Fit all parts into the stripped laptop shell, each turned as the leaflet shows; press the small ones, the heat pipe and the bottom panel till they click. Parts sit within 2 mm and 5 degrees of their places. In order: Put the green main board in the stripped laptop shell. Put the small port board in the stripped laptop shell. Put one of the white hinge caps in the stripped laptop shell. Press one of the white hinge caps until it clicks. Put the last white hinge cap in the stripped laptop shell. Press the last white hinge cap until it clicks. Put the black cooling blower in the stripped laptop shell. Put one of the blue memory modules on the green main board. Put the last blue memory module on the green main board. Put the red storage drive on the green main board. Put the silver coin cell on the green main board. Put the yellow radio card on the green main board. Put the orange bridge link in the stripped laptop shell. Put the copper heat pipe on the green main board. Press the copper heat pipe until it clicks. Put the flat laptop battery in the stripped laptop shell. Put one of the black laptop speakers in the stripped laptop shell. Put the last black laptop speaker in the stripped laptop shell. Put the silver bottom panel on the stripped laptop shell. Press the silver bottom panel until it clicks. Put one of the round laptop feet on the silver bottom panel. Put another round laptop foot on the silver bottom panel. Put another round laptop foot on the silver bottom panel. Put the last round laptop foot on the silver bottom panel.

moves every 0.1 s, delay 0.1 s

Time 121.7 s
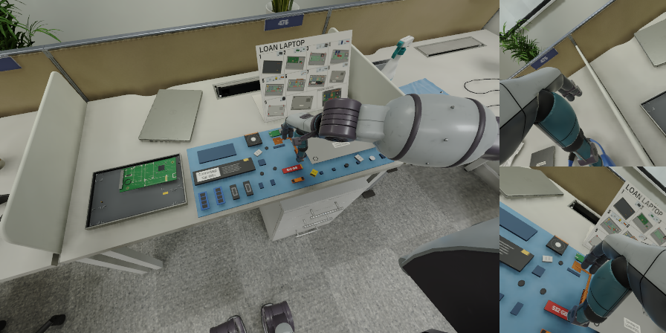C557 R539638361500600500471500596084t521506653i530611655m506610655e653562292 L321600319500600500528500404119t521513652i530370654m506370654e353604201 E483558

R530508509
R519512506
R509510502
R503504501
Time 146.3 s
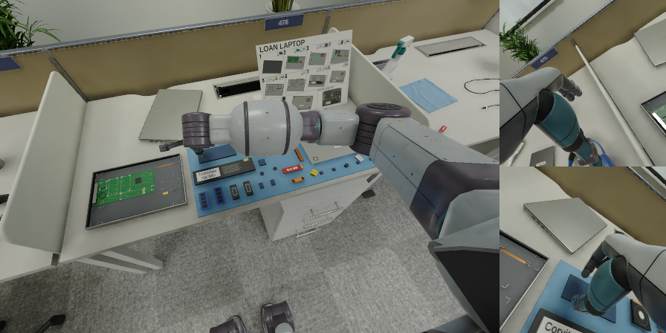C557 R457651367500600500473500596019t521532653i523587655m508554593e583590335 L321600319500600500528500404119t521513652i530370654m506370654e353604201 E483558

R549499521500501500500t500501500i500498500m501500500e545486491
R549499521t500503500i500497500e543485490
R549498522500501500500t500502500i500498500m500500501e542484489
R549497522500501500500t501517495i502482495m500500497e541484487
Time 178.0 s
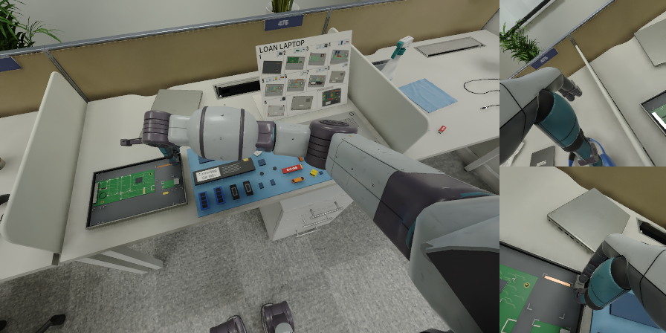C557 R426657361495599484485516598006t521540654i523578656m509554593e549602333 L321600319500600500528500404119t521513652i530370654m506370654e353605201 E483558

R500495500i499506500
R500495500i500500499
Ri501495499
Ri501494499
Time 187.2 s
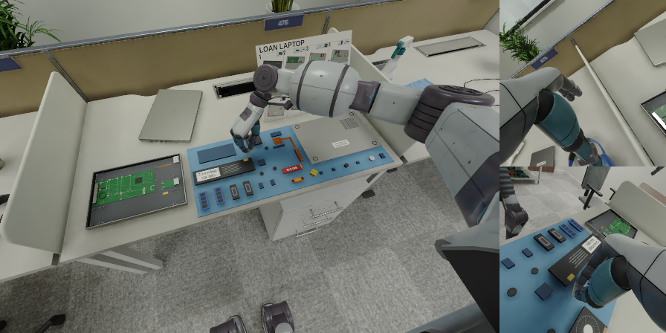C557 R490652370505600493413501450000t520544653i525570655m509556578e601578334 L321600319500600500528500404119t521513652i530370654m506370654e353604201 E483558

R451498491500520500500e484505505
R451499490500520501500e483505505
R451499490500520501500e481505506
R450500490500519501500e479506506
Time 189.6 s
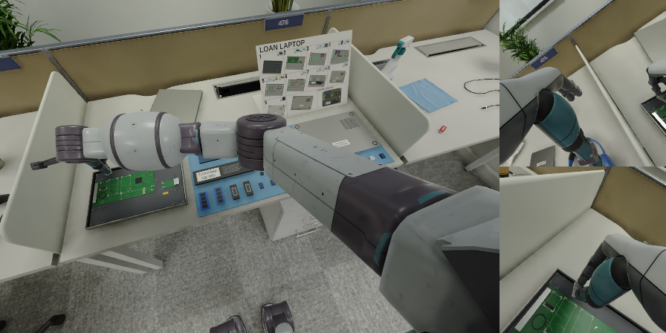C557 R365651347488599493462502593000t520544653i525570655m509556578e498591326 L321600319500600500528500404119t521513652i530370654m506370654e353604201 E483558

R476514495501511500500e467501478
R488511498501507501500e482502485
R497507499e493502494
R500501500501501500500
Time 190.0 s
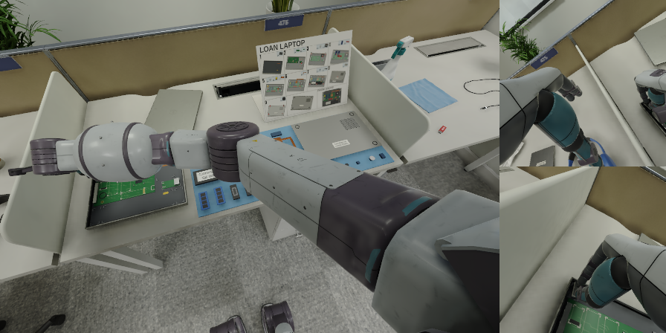C557 R358655346487599495473501596000t520544653i525570655m509556578e488591319 L321600319500600500528500404119t521513652i530370654m506370654e353604201 E483558

R501501500
hold
hold
R500501500
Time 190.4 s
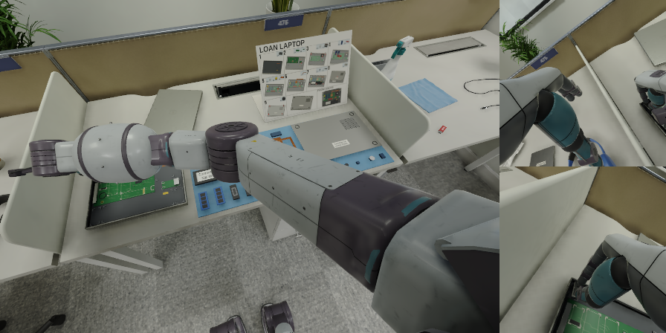C557 R358655346487599496473501596000t520544653i525570655m509556578e488591319 L321600319500600500528500404119t521513652i530370654m506370654e353604201 E483558

R500502501500502500500
R499503501500503500500
R498504500
R499504500500501500500
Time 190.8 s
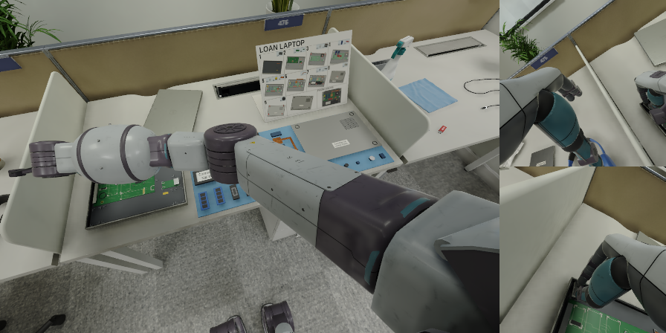C557 R357656346487599496476501597000t520544653i525570655m509556578e487591318 L321600319500600500528500404119t521513652i530370654m506370654e353605201 E483558

R500504500
R500504500
R500503500
R500502500
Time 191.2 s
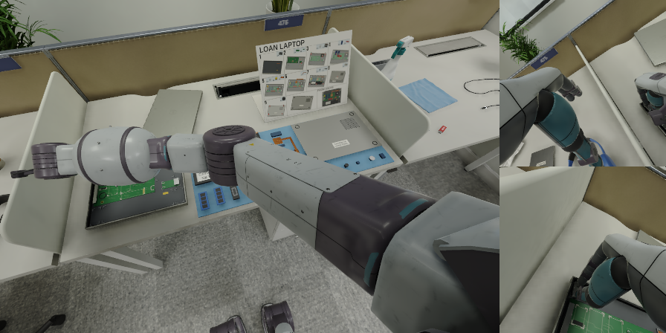C557 R357658346487599496476501597000t520544653i525570655m509556578e487592317 L321600319500600500528500404119t521513652i530370654m506370654e353605201 E483558

R500500500
hold
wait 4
Rt500496500i500501500
Rt501497499i500500499
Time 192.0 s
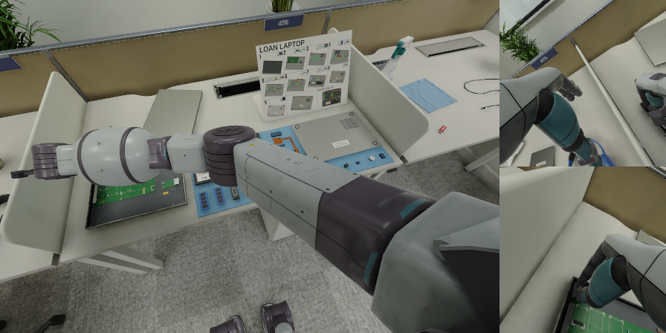C557 R357658346487599496476501597000t520543653i525569655m509556578e487592317 L321600319500600500528500404119t521513652i530370654m506370654e353605201 E483558

Ri500501500
Rt500496500i500500501
Rt499495501i500500501
hold
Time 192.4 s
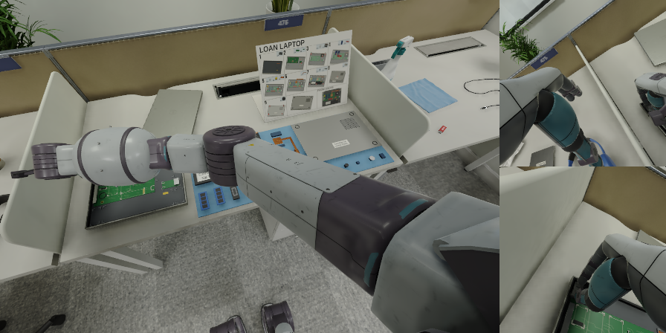C557 R357658346487599496476501597004t520539653i525570655m509556578e487592317 L321600319500600500528500404119t521513652i530370654m506370654e353605201 E483558

hold
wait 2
R500497500
R500494500
R500494500
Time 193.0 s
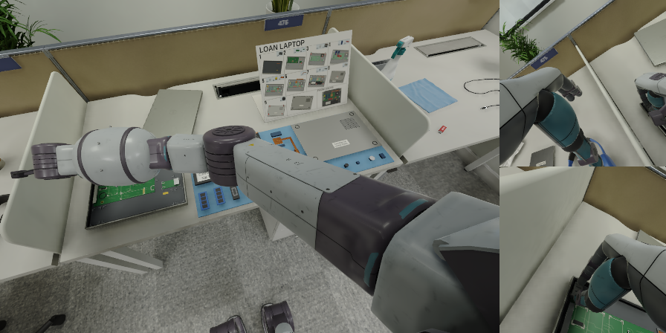C557 R357657346487599496476501597006t520537653i525569655m509556578e487591318 L321600319500600500528500404119t521513652i530370654m506370654e353604201 E483558

R500498500
hold
Rt500501500
Rt502505500i499505500m500499510
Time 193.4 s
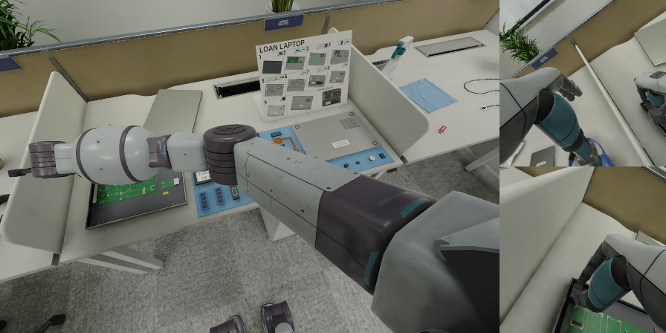C557 R357656346487599496476501597006t520537653i525569655m509556578e487591318 L321600319500600500528500404119t521513652i530370654m506370654e353604201 E483558

R500500500499500500500t501503500i498507500
R500499499497500500500i499506500
R500499498496499499500m500500503e499496502
R501500498496499499500m500500503e499492504
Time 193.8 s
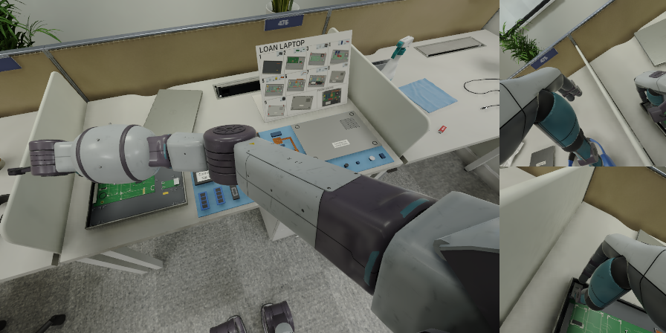C557 R357656345488599492476504597005t521540653i524576655m509555588e487591318 L321600319500600500528500404119t521513652i530370654m506370654e353605201 E483558

R500499498497499499500e499490505
R501500497496500499500m500500503e498492505
R501500496496500499500e499495503
R501499497496499499500m500500502
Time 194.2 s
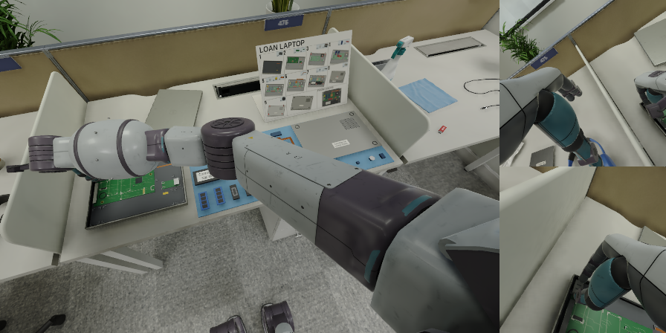C557 R358656344489599487475510596005t521540653i524576655m509554592e487588320 L321600319500600500528500404119t521513652i530370654m506370654e353605201 E483558

R500498497496499499500
R501500496496500499500
R500500496496500499500
R500501496497499499500
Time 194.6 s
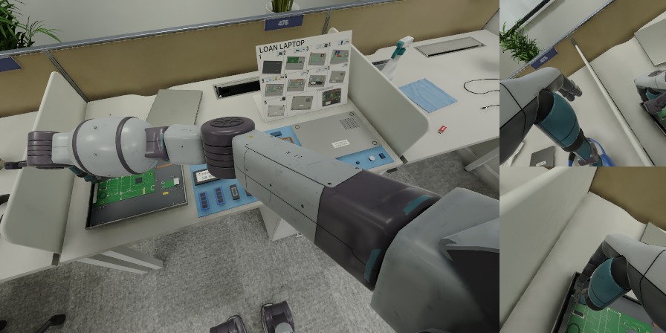C557 R358656342490598482475516595005t521540653i524576655m509554593e486588320 L321600319500600500528500404119t521513652i530370654m506370654e353605201 E483558

R500502498498499499500
R501504499
R500505500
R500505500
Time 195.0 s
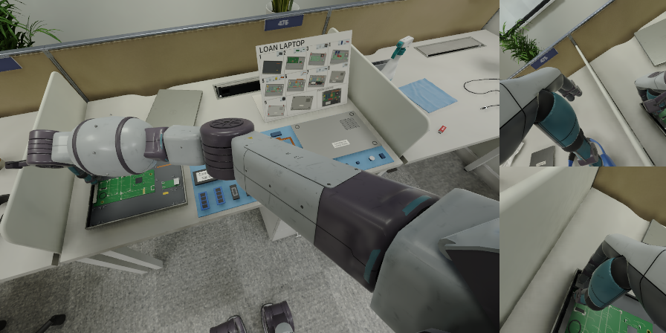C557 R358657341492598480474517595005t521540653i524576655m509554593e486588319 L321600319500600500528500404119t521513652i530370654m506370654e353605201 E483558

R500504500
hold
R500506499
R500507499
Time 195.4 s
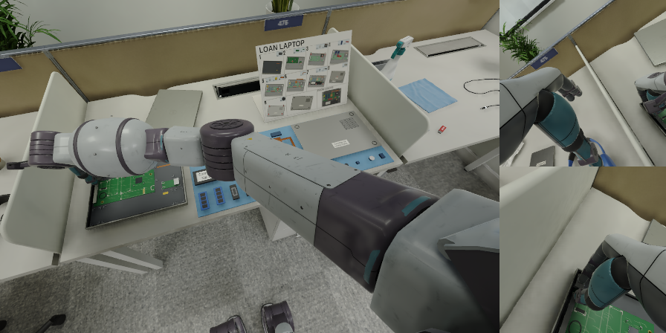C557 R358658342491598480474517595004t521540653i524575655m509554593e485588319 L321600319500600500528500404119t521513652i530370654m506370654e353605201 E483558

R500507499i499502500
R501508499i499503500
R501509499
R501510499i499504501
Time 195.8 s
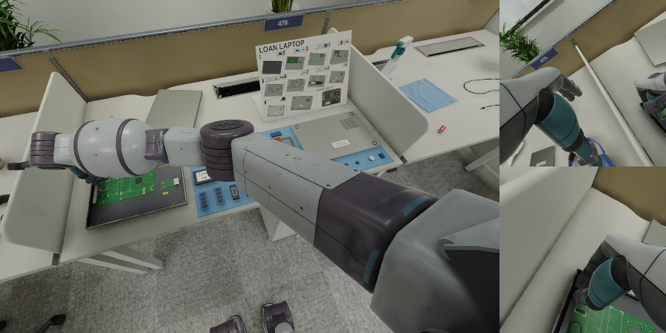C557 R358658342491598481474516595004t521540653i524575654m509554593e485589319 L321600319500600500528500404119t521513652i530370654m506370654e353605201 E483558

R501511498
R500511498
R500513498i499505502
R501514498
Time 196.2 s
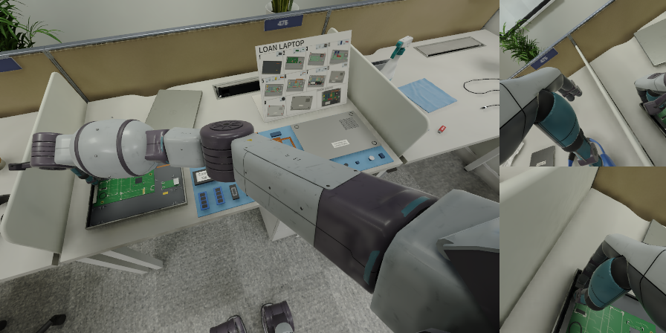C557 R357658342490598481474516595004t521540653i524574654m509554593e485589319 L321600319500600500528500404119t521513652i530370654m506370654e353605201 E483558

R499501501500500500500i498507502 L498502501
hold
Ri498507502
R500503499
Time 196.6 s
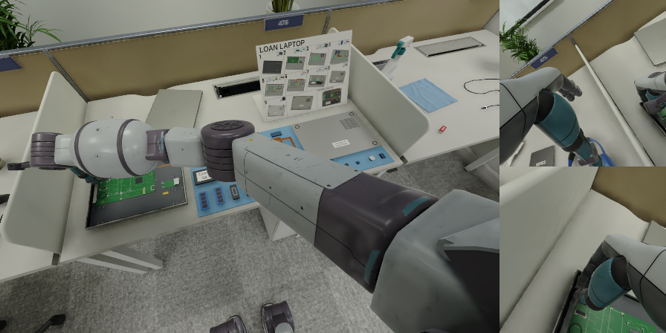C557 R358658342490598482474515595005t521540653i524576655m509554593e486589319 L321600319500600500528500404119t521513652i530370654m506370654e353605201 E483558

hold
hold
R500502501
R500500501
R500496501
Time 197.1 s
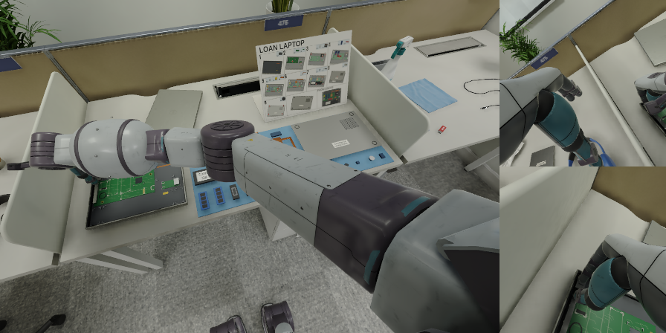C557 R357657342490598481474516595006t521540653i523577656m509554593e486589319 L321600319500600500528500404119t521513652i530370654m506370654e353605201 E483558

R500493500i499503500
Ri500499499
Ri501496499
R500500500
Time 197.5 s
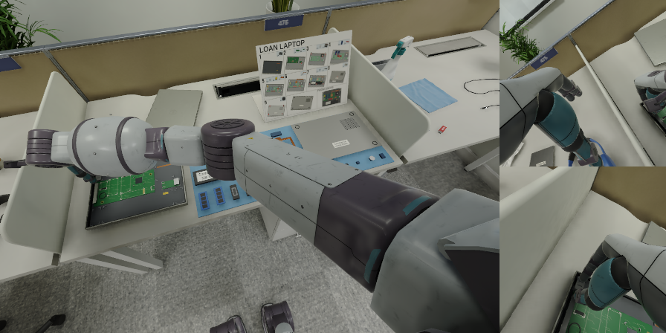C557 R358655342490598481474516595007t521540653i523580656m509554593e486588319 L321600319500600500528500404119t521513652i530370654m506370654e353605201 E483558

hold
R502499501t500499500i500500499e501496503
R513497504t500495500i499504500e512489515
R527493509501500499500t501492500i499508500e525488525
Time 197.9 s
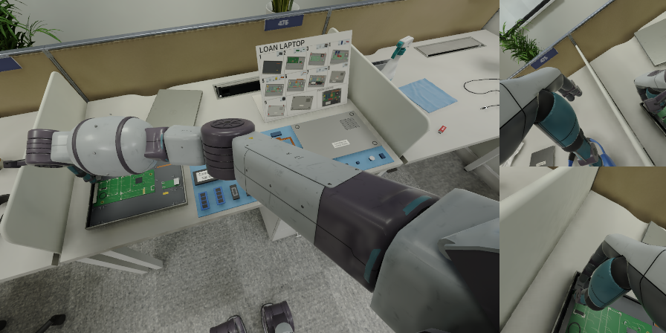C557 R358655342490598481474516595006t521539653i524577655m509554593e488586322 L321601319500600500528500404119t521513652i530370654m506370654e353605201 E483558

R541494514501500499500t501490500i499510500e539495529
R549495516501500499500t500490500i499509500e547501528
R554496518501500499500i499506500
R555497518501499498500e553508519
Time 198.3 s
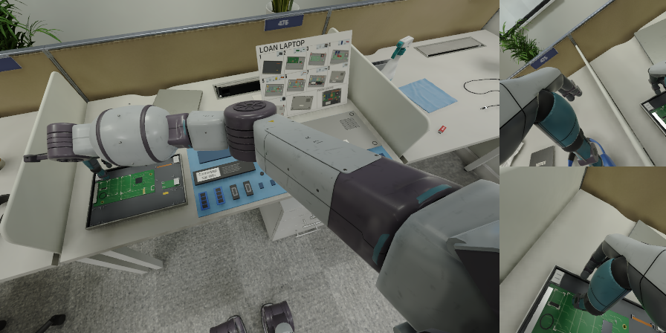C557 R375652348491598484474513596023t521528653i522588655m509554593e507585333 L321600319500600500528500404119t521513652i530370654m506370654e353605201 E483558

R556498518501499498500e553507516
R555498518502500498500e553502516
R555499518e552499515
R555499518501500498500e552497512
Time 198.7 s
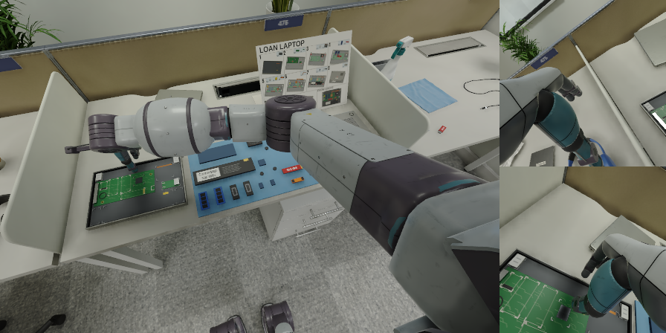C557 R398651356493599487474510596026t521526653i522590655m509554593e529587340 L321601319500600500528500404119t521513652i530370654m506370654e353605201 E483558

R556498518502499498500e553495510
R556498518e553494508
R555498518501500498500e552494506
R554497518502500498500e551492504
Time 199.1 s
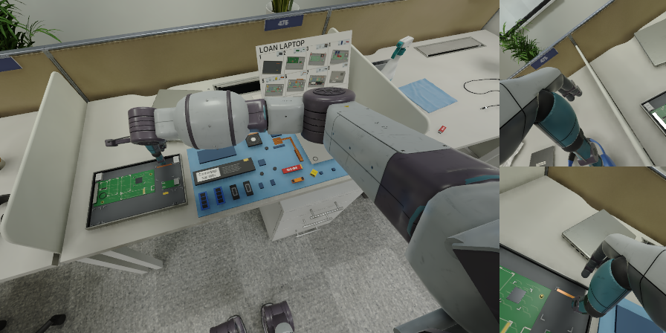C557 R422650363494599490473508596026t521526653i522590655m509554593e551585343 L321601319500600500528500404119t521513652i530370654m506370654e353605201 E483558

R554498518e551491501
R555499518501500499500e551491499
R554498518502500499500e550490497
R554498517502500498500e549489494
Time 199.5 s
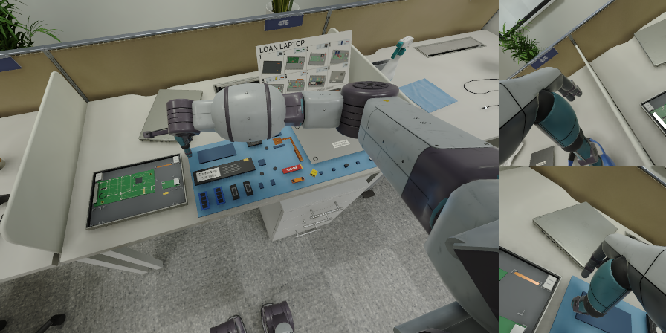C557 R445649371496600493474506596026t521526653i522590655m509554593e573581343 L321600319500600500528500404119t521513652i530370654m506370654e353605201 E483558

R554497518502500499500e548487492
R554498518501500499500e548487490
R554499517501500498500e547488489
R554497518502500499500e546487487
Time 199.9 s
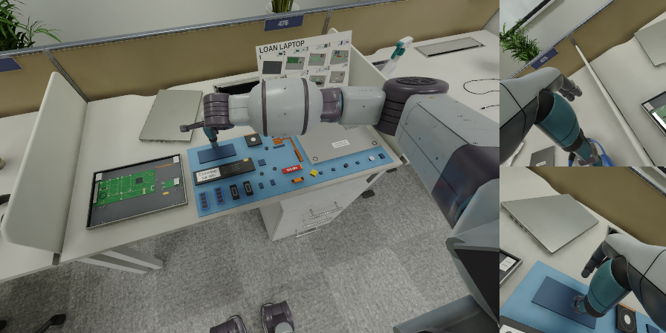C557 R468649378497600496473503596026t521526653i522590655m509554593e593576339 L321601319500600500528500404119t521513652i530370654m506370654e353605201 E483558

R554499517502499499500e545487485
R554500518502500499500e543486483
R551502517502500499500e538487483
R546505515
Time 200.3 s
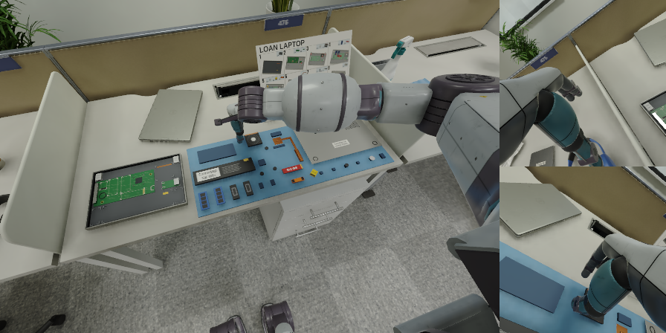C557 R491648386499600499473500596026t521526653i522590655m509554593e612570332 L321600319500600500528500404119t521513652i530370654m506370654e353605201 E483558

R534511510501500499500
R521513507
R508510503
R502504502
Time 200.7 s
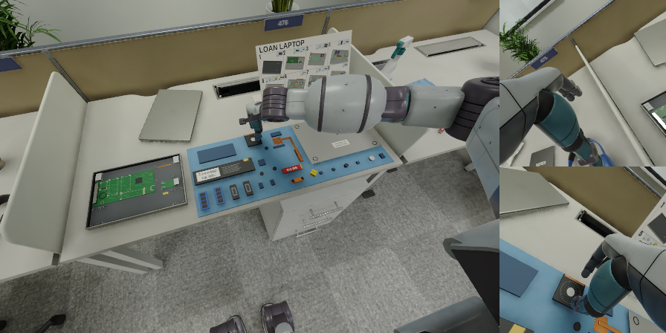C557 R503652390500600501473499596026t521526653i522590655m509554593e618570327 L321600319500600500528500404119t521513652i530370654m506370654e353605201 E483558

L500500500
hold
hold
R499501499
R497502499
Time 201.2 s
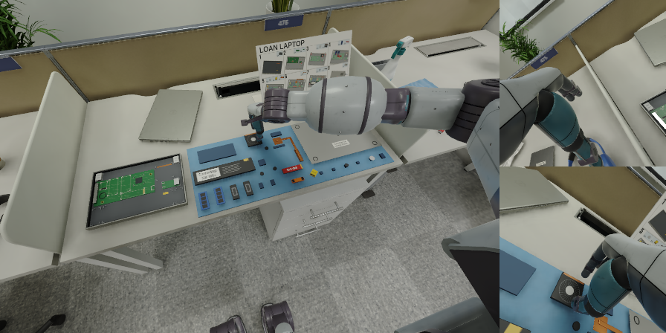C557 R503653390500600501473499596026t521526653i522590655m509554593e618570327 L321600319500600500528500404119t521513652i530370654m506370654e353605201 E483558

R495502498
R495503498
R496504498
R497504499
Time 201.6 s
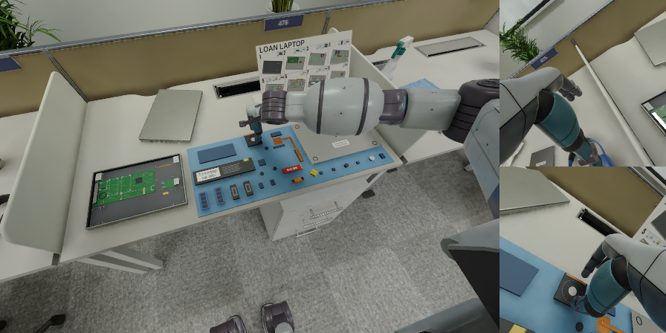C557 R502654389500600501473499596026t521526653i522590655m509554593e617571328 L321601319500600500528500404119t521513652i530370654m506370654e353605201 E483558

R498504500
R499505500
R500506500
R500505500
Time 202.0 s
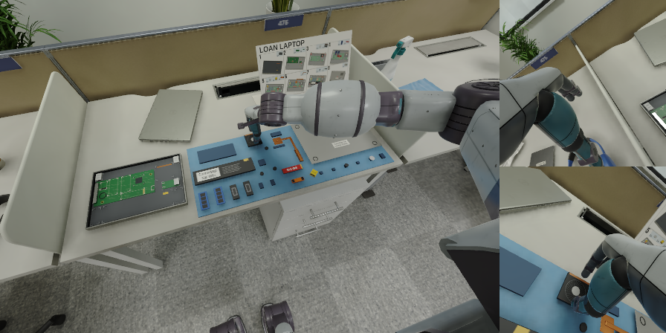C557 R501656389500600501473499596026t521526653i522590655m509554593e616573328 L321601319500600500528500404119t521513652i530370654m506370654e353605201 E483558

R500505500
R500505500
R500504500e499498501
R500502500
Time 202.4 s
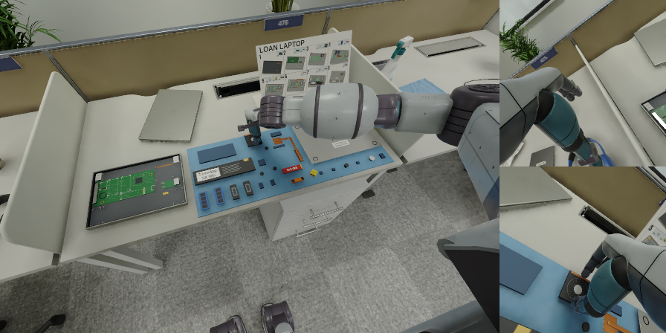C557 R501658389500600501473499596026t521526653i522590655m509554593e615573328 L321601319500600500528500404119t521513652i530370654m506370654e353605201 E483558

R500502500
hold
R500500500
hold
hold
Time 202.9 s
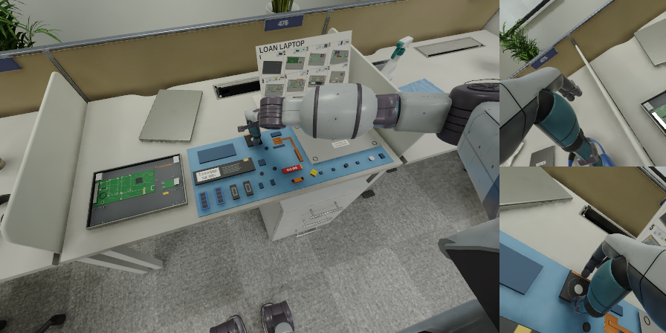C557 R501658389500600501473499596026t521526653i522590655m509554593e615573328 L321601319500600500528500404119t521513652i530370654m506370654e353605201 E483558

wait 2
Rt501500500
Rt500503500i500497500
Rt501506500i501494500
R501501500t500506500i501494500
Rt500505500i501493500
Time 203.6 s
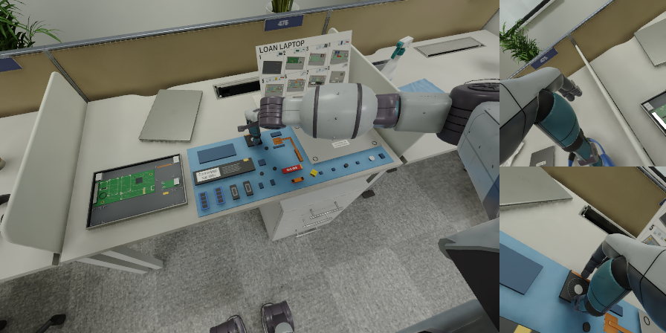C557 R501658389500600501473499596022t521529654i523587655m509554593e615573328 L321601319500600500528500404119t521513652i530370654m506370654e353605201 E483558

R500502500t500504499i500495499
Rt501509498i501490498m500500497
Rt501515496i502485496m500499496
Rm500499496
Rm500500496
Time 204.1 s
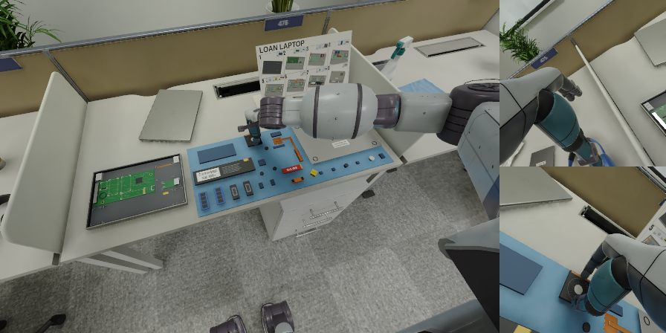C557 R501658389500600501473499596021t521528653i522587655m509554590e615573328 L321601319500600500528500404119t521513652i530370654m506370654e353605201 E483558

Rm500500496
Rm500500496
hold
Rm500500496
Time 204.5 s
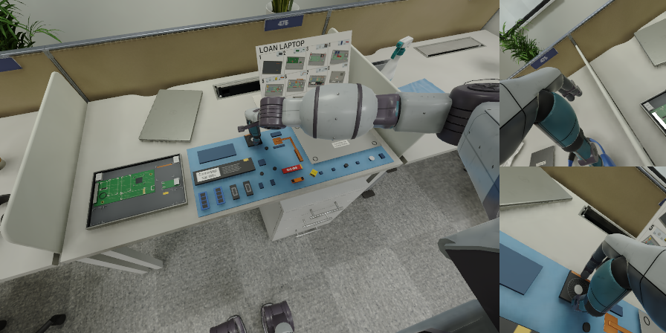C557 R501658389500600501473499596021t521528653i522587655m509554585e615573328 L321601319500600500528500404119t521513652i530370654m506370654e353605201 E483558

hold
Rm500500496
hold
Rm500501498
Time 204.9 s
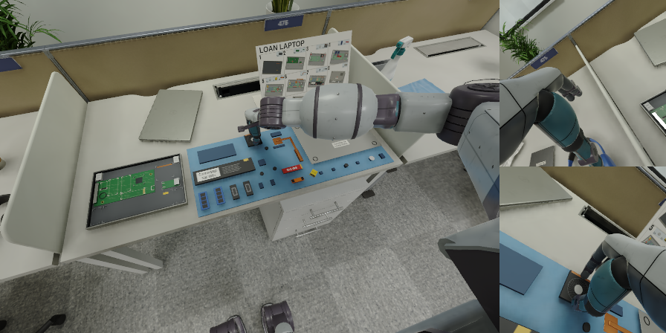C557 R501658389500600501473499596022t521528653i522587655m509554580e615573328 L321601319500600500528500404119t521513652i530370654m506370654e353605201 E483558

R500499500
R499492499
R495486497
R482484492
